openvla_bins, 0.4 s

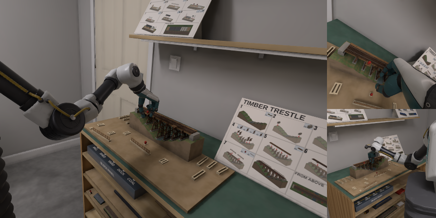R -75 27 895, -9 94 32, 83 -11 54, 12, tips 15 28 124, 15 67 126, 7 43 74, -10 40 66, -22 39 60. Base. Camera 462, 9 -94 -32

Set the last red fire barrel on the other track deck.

127 142 121 123 184 148 33 128 128 128 128 128 128 128 128 128 128 128 128 128 128 128 128 128 128
